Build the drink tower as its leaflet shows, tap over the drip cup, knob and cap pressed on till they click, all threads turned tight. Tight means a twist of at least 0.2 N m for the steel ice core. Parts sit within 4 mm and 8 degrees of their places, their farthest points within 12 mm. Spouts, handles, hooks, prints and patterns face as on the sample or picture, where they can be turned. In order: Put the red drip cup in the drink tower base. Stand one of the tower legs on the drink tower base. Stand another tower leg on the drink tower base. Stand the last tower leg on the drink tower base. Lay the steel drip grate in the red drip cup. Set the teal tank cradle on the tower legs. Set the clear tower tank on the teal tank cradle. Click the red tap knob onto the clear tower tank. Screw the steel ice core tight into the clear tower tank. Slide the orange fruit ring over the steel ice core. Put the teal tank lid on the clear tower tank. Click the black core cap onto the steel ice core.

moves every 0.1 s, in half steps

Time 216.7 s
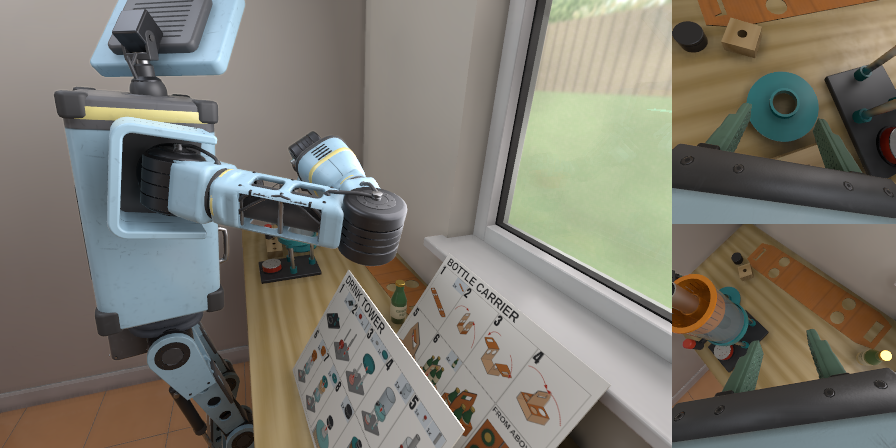C524 R491582472520577561595501468054e509555368 L448643564563576484476500403076e347612535

L523530494500500502500
L531542490
L537546489
L533544490
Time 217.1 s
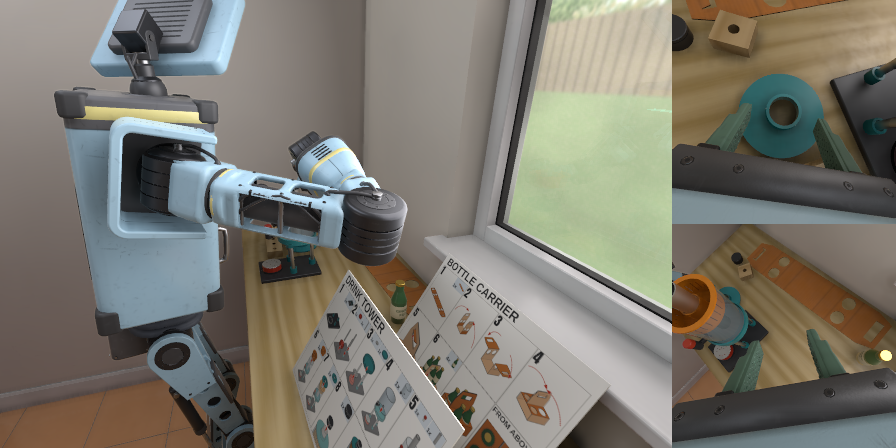C524 R491582472520577561595501468054e509555368 L454651562562577484476500403076e353614534

L527534491
L517524493
L511514496
L506508499
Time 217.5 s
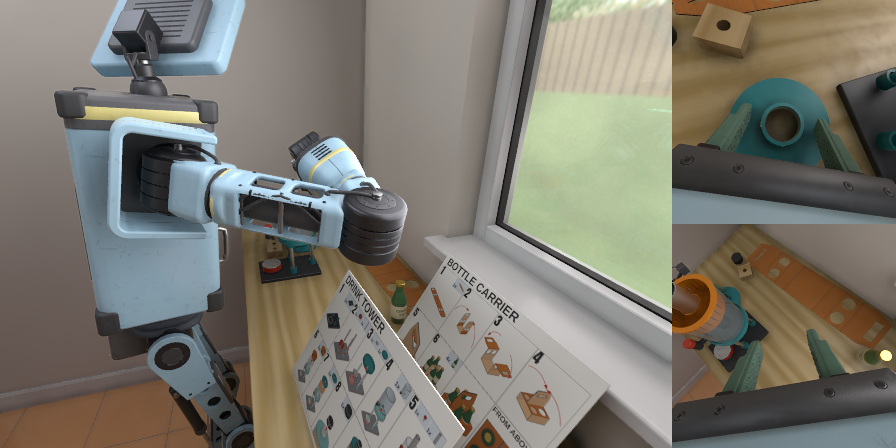C524 R491582472520577561595501468054e509555368 L458657560563577485476500403076e357615532

hold
hold
L498498500500498500460
L498500500500498500460
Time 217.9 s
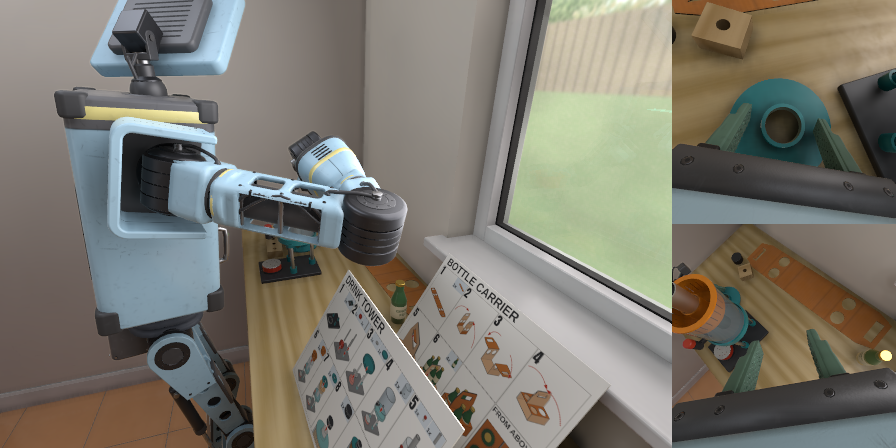C524 R491582472520577561595501468054e509555368 L459657561563577485476500403074e357615532

L500500500500500500460
L500500500500500502460
L500500500500500502490
L500500500500500500490
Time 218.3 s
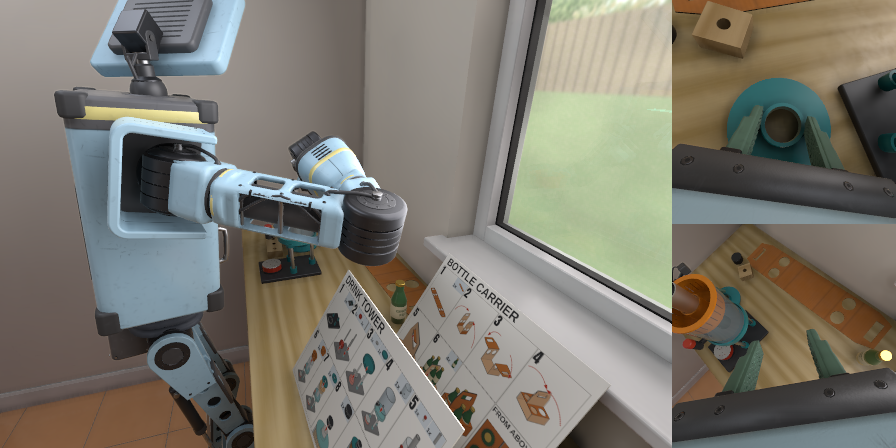C524 R491582472520577561595501468054e509555368 L459657561562577485476500403050e357615532

L500500500500500500490
hold
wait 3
L500494500e501502496
L500484500e502502498
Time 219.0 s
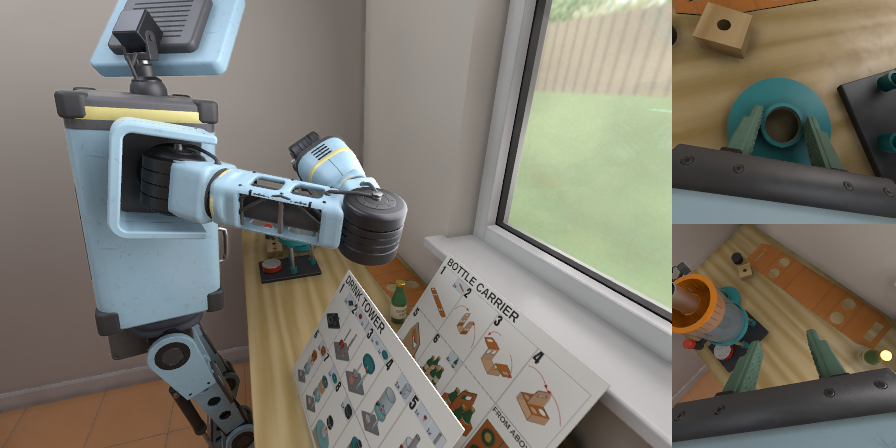C524 R491582472520577561595501468054e509555368 L459656561562577485476500403050e357615532

L498468500
L498452500500502500500
L498430498500504498500
L495414497500506498500
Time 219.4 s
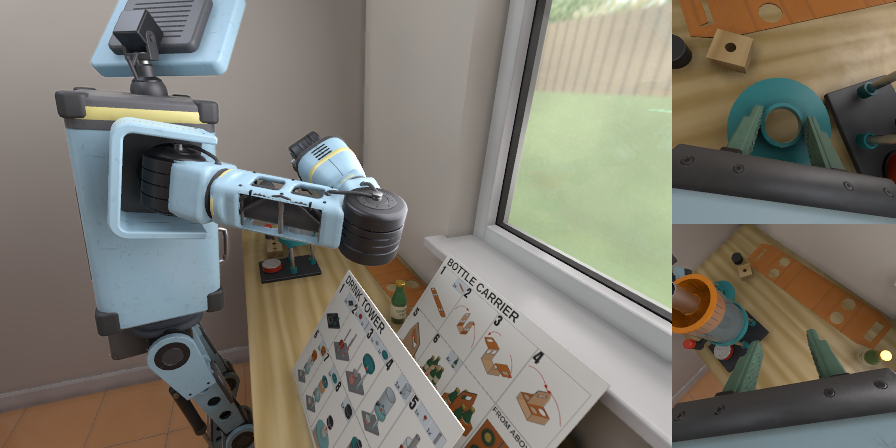C524 R491582472520577561595501468054e509555368 L458644560562577484475500403050e356614535

L495404497500508500500e503482530
L495394497498508500500e510480533
L493392495498510500500e513476538
L493392495500510500500e516472542
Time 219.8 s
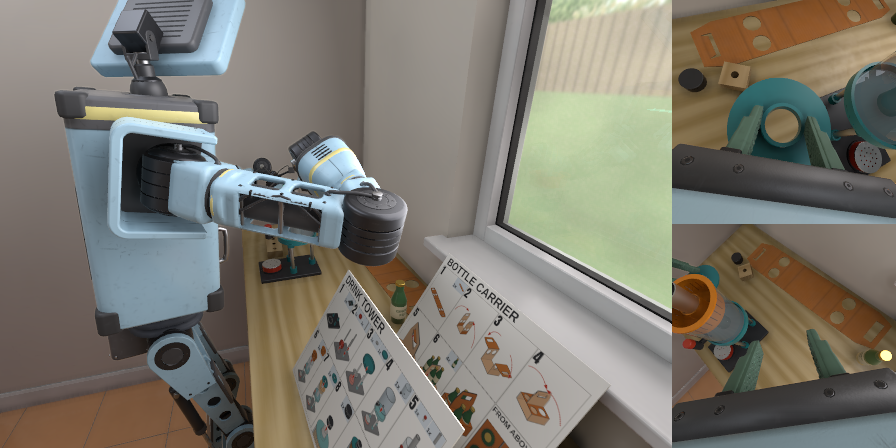C524 R491582472520577561595501468054e509555368 L457621559561577480469500405050e357609542

L493392495500510500500e522468543
L493390495500510500500e526464544
L493390493500510500500e532462543
L493392493500510500500e532458545
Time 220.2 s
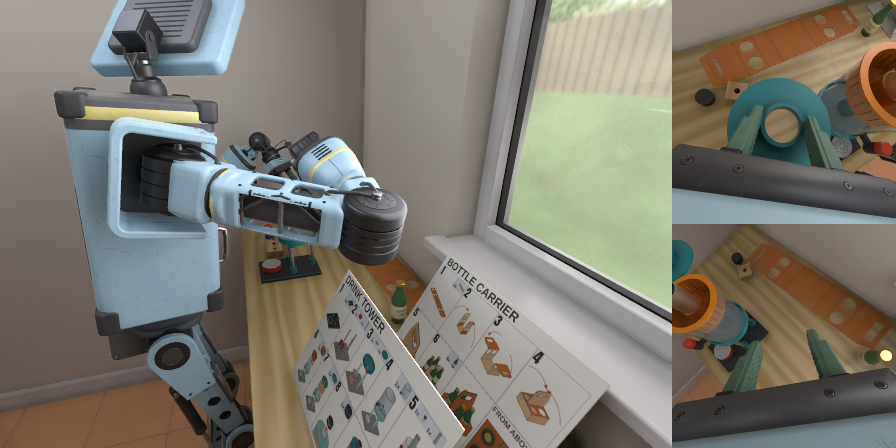C524 R491582472520577561595501468054e509555368 L455597558559577476462500408050e363602551

L497398484500512500500e522444553
L501410469500512500500e512436555
L503424451500510500500e516444542
L510438431500510500500e529462525
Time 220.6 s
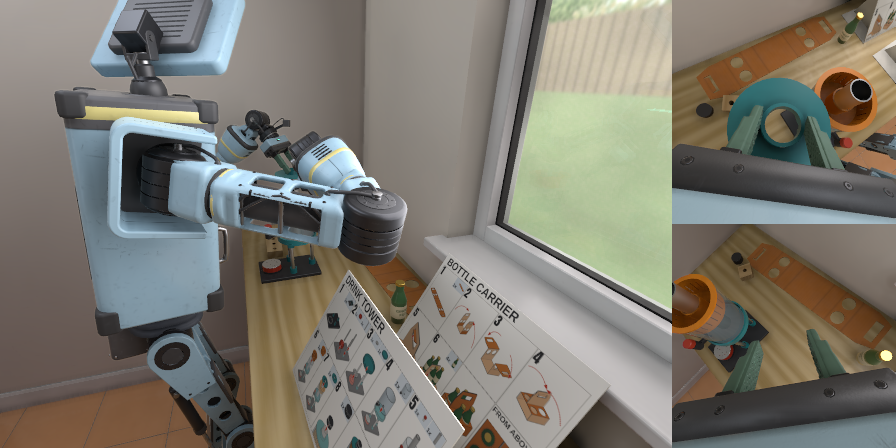C524 R491582472520577561595501468054e509555368 L455579550557577472455501411050e367590562

L515452414500510498500e534466518
R502500500 L519466403498510498500e542478509
L517484401498510500500
L516500406500510500500
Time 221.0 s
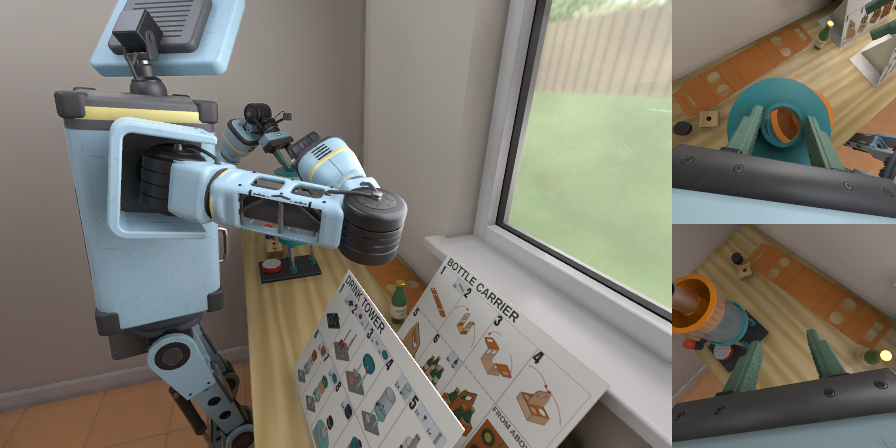C524 R491582472520577561595501468054e509555368 L459573529555577467448500414050e376585564

L510516421500510500500
L507522438500508500500
L503522459
L502516475500502498500
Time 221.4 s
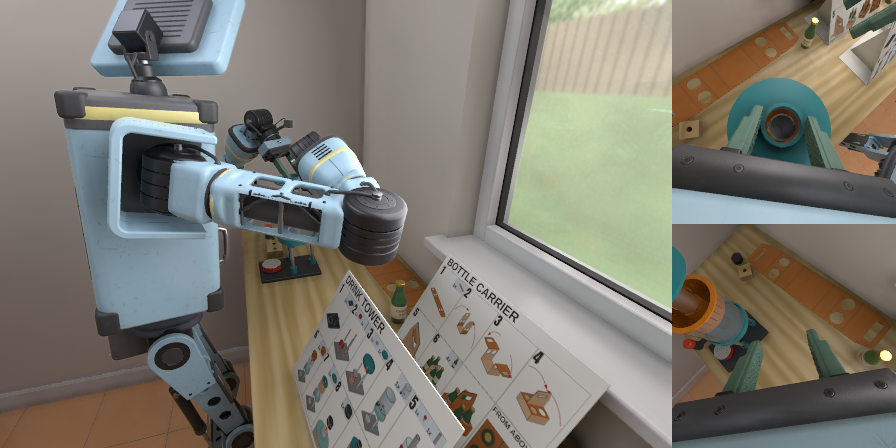C524 R491582472520577561595501468054e509555368 L461578517553577465445501417050e382588561

L500508490
hold
L500500500
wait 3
L502500502
L503500504
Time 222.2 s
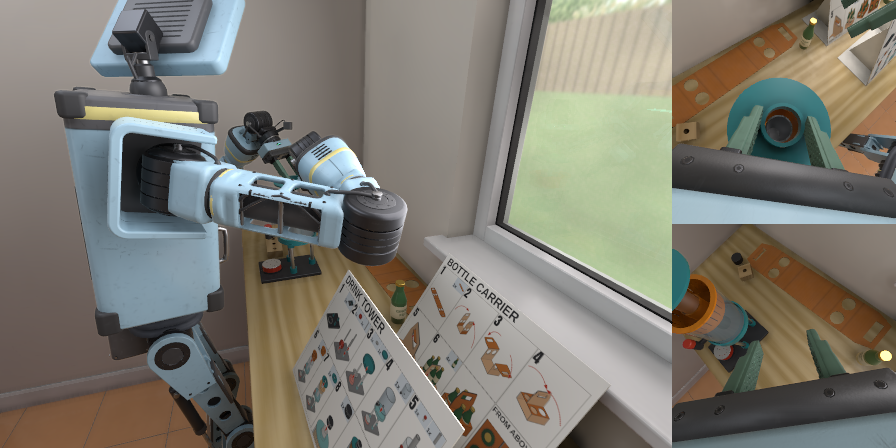C524 R491582472520577561595501468054e509555368 L461578517553577465444501417050e382589560

hold
hold
hold
L500502500
L498506500
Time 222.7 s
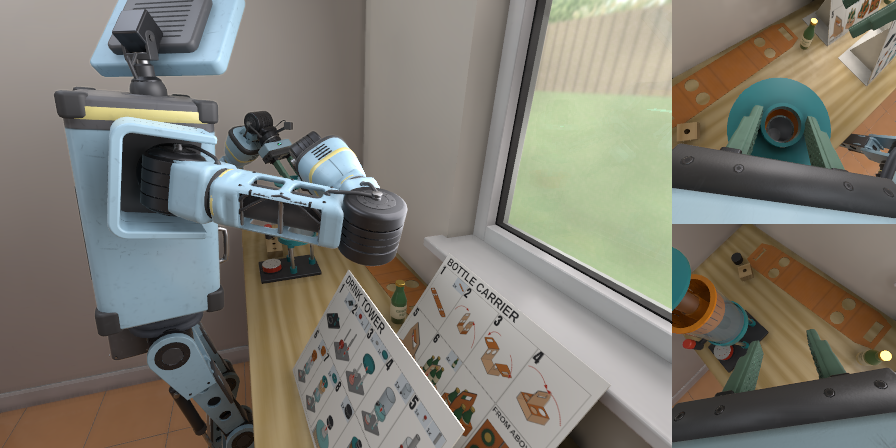C524 R491582472520577561595501468054e509555368 L461579517553577465444501417050e382589560

L498510500498500502500
L498512500
L498512500
L498512500
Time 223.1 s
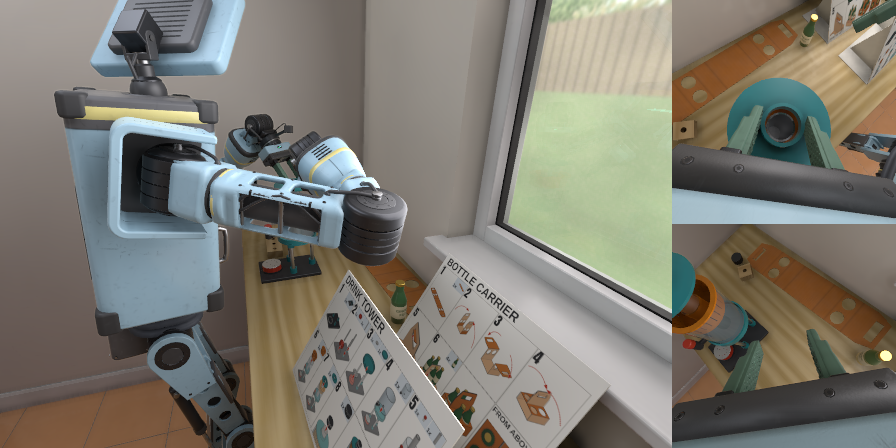C524 R491582472520577561595501468054e509555368 L461581517553577464444500417050e380590560

L500510500
L500510500
L500512500
L500512500
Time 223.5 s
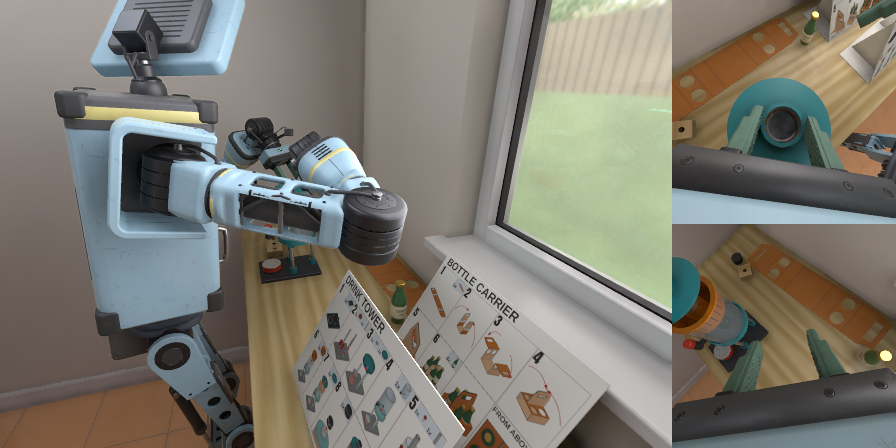C524 R491582472520577561595501468054e509555368 L461584517553577464444499417050e378591559

L500508500
hold
hold
L500518500502500500500
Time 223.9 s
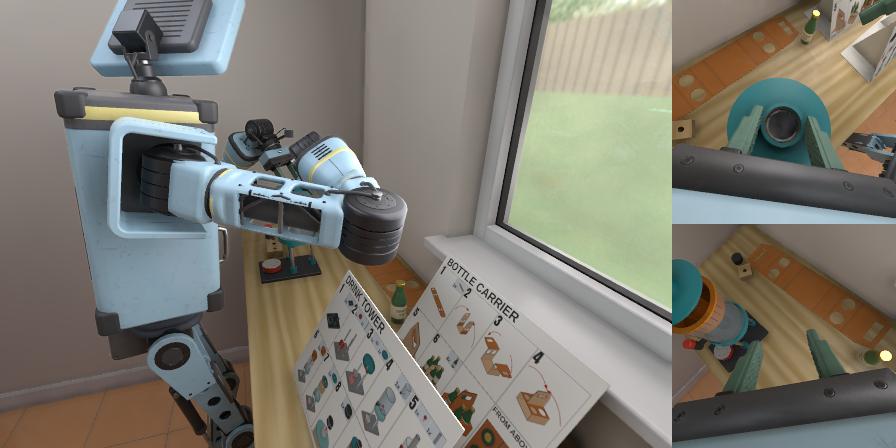C524 R491582472520577561595501468054e509555368 L461585517553577464444500417050e378592559

L500534500e481520487
L500526500e486518488
hold
L500502502
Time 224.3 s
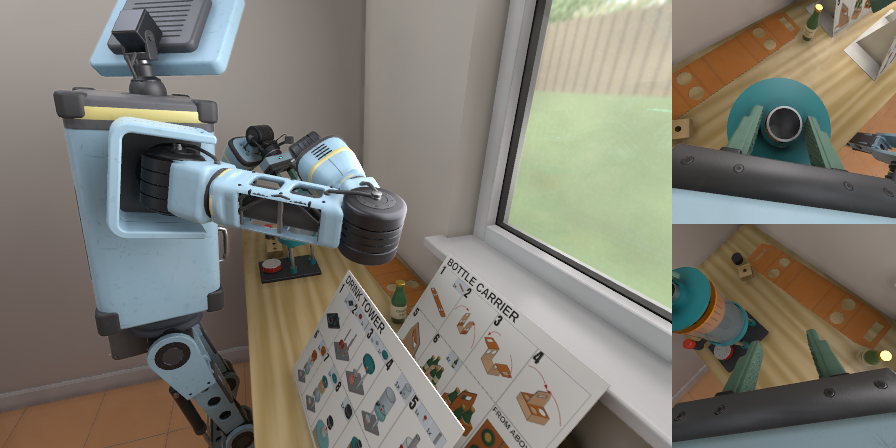C524 R491582472520577561595501468054e509554368 L461589517553577465444500417050e375595557

hold
L500500500
L500504500
L500508500
L500512500
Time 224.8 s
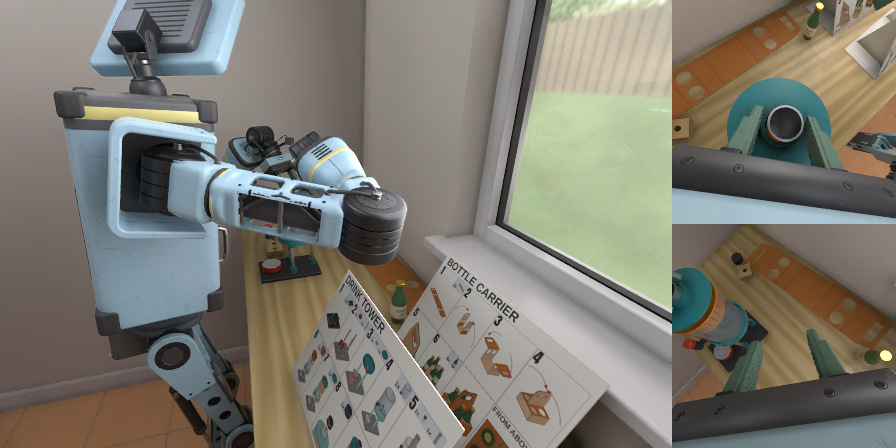C524 R491582472520577561595501468054e509555368 L461590517553577465444500417050e375595557

L500512500
L500512500
L500510500
L500510500
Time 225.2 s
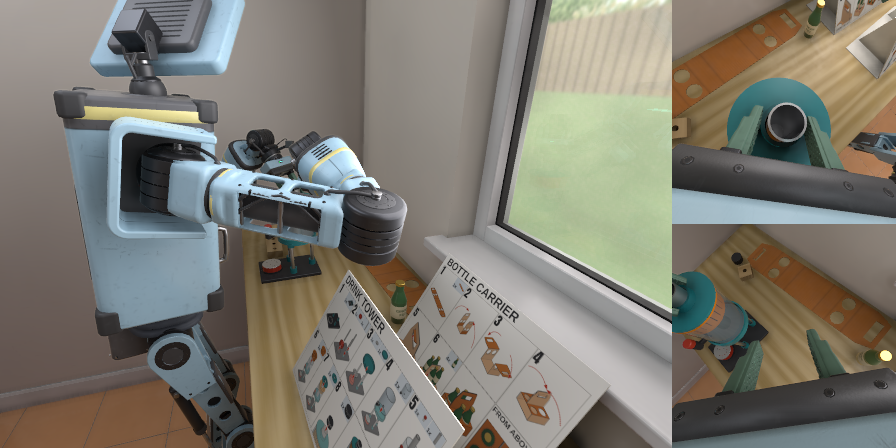C524 R491582472520577561595501468054e509554368 L461593517553577465444500417050e373596556

L498512500
L500500500500500500500
L500494500
hold
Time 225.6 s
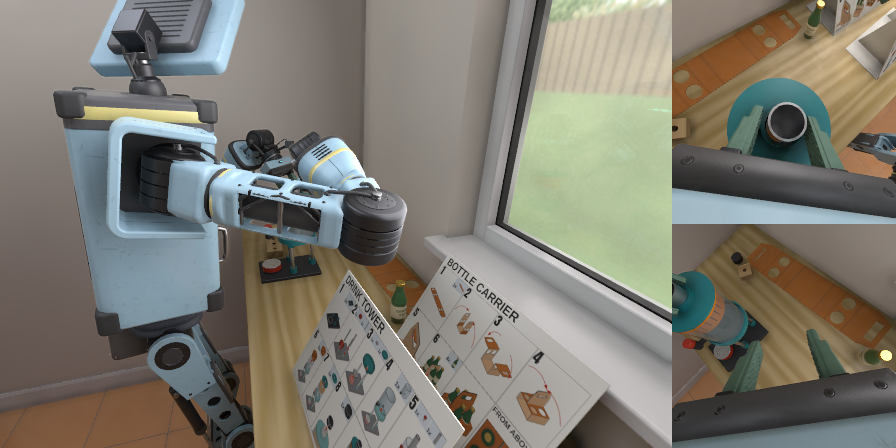C524 R491583472520577561595501468054e509555368 L461593517553577465444500417050e373596556

hold
hold
hold
L500500500500500500510
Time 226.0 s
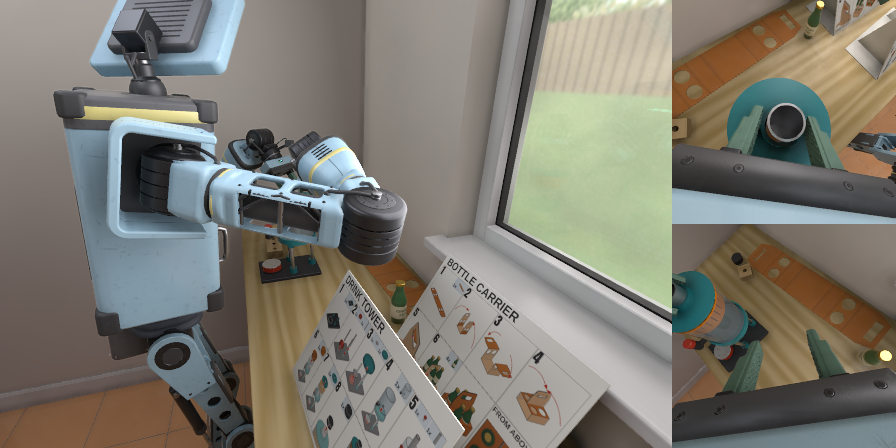C524 R491582472520577561595501468054e509554368 L461592517553577465444500417050e373596557

L500496500502500500508
hold
L498494502
L495492505
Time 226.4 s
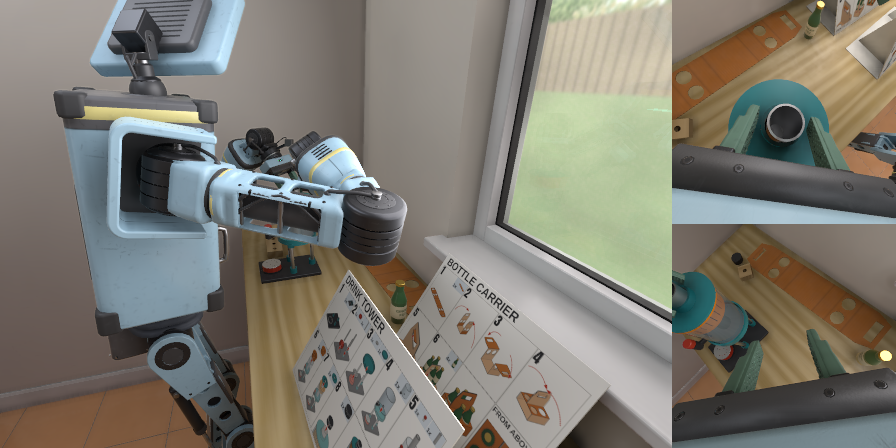C524 R491582472520577561595501468054e509554368 L460591517553577465444501417058e374595557

L487482508
L480472512
L475466521
L477464533500496500500
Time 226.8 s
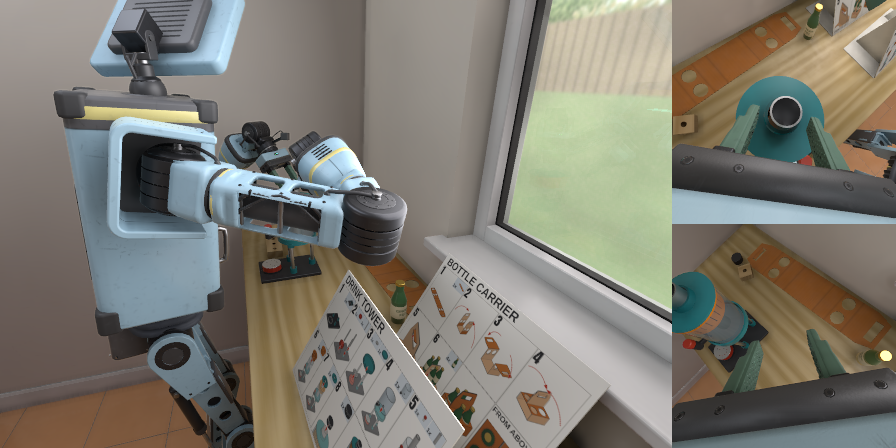C524 R491582472520577561595501468054e509554368 L457586520553577465444501417058e372592560

L490472545500490500500
L506486558498484500516
L523500573498476502500
L540510584500468502500
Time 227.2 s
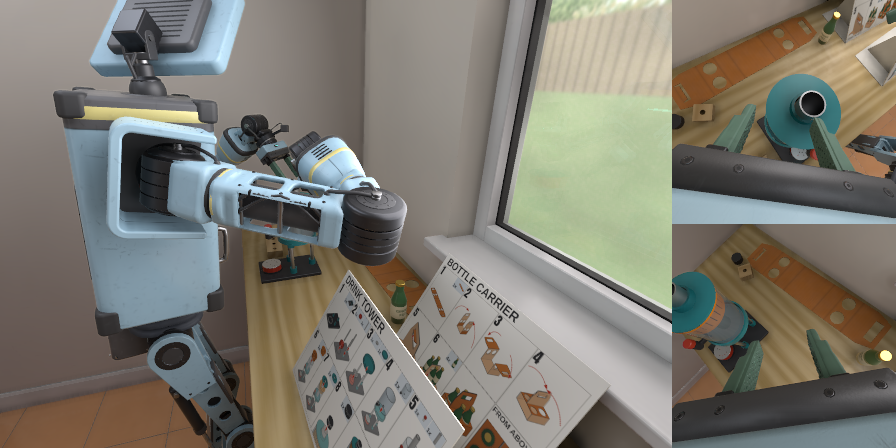C524 R491582472520577561595501468054e509555368 L457582532556577471455500411073e369589562

L548514589500464502500
L551516590500462502500e520502496
L551516592500462500500
L551516592500460500500
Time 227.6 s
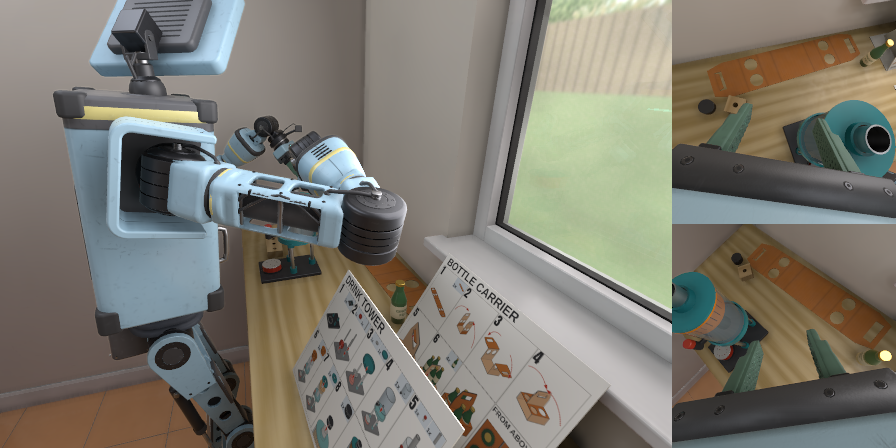C524 R491582472520577561595501468054e509554368 L468585552561578487480499402074e373588562

L547524589500462502500
L542536584500462502500
L534554575500464502500
L526570564500466502500
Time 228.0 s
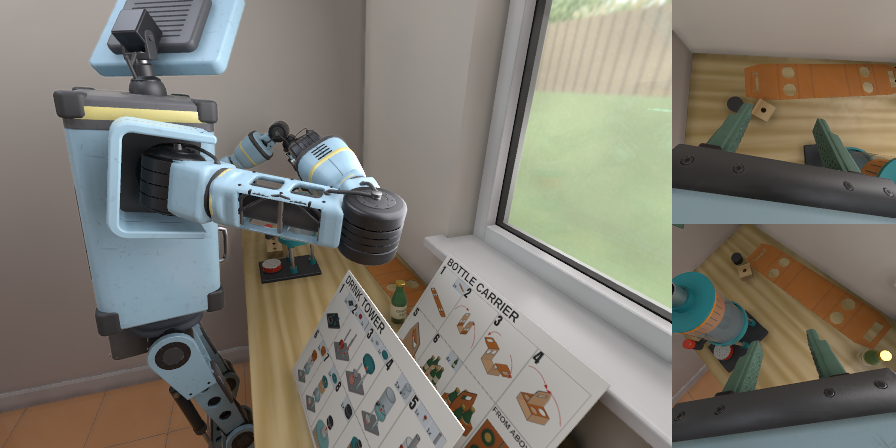C524 R491582472520577561595501468054e509554368 L477593570561579504508499400074e377588562

L518586558500468500500
L513596552500470500500e499534474
L509602549500470502500e503536471
L509602547500468502500
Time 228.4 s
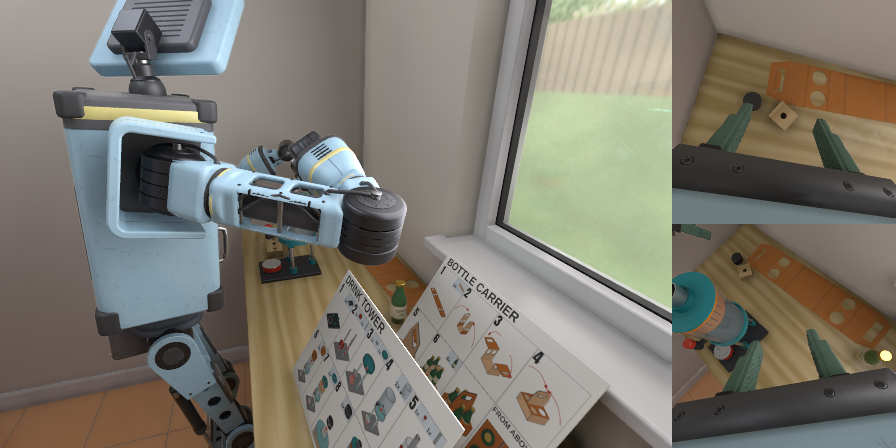C524 R491582472520577561595501468054e509554368 L480613583558580518531499405074e378594557

L510600547502470502500
L511602549502470502500
L508592543500472500500
L506578533500476500500
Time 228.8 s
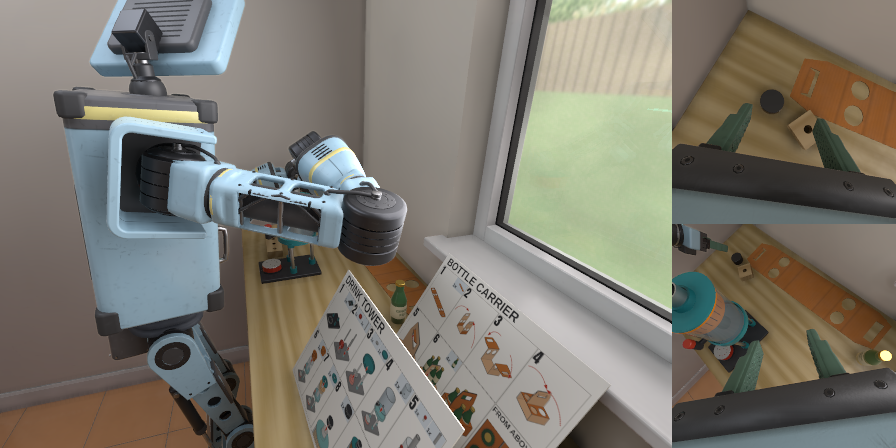C524 R491582472520577561595501468054e509554368 L481634593552580530551499414074e381599551

L505558526500482500500
L505536515500490500500
L503518508500494500500
hold
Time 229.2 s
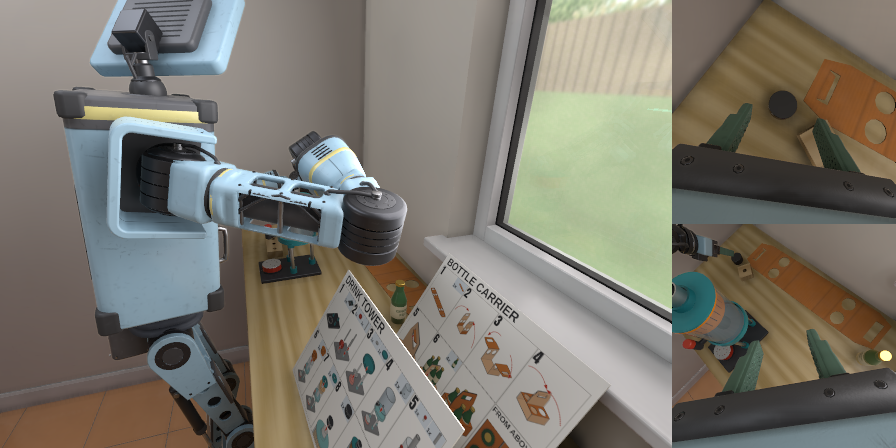C524 R491582472520577561595501468054e509554368 L482643597548581534559499419074e385600549

hold
L498500500
hold
hold
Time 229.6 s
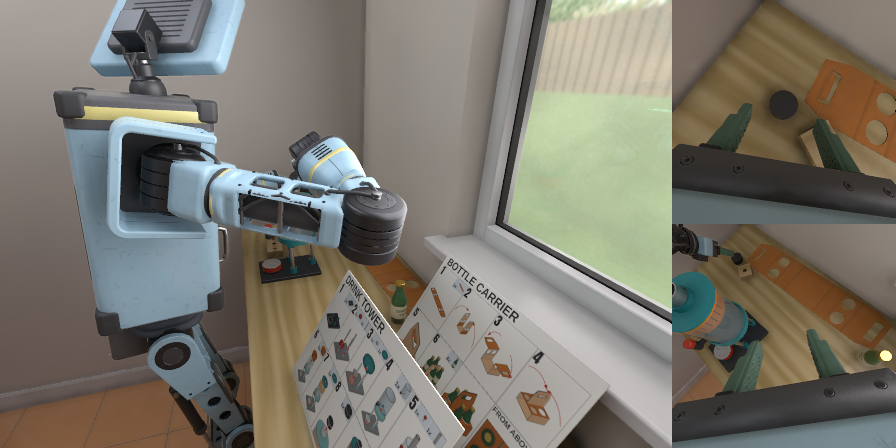C524 R491582472520577561595501468054e509554368 L482643597548581534559499419074e385600549

L498504500
L496506499
L496506499
hold
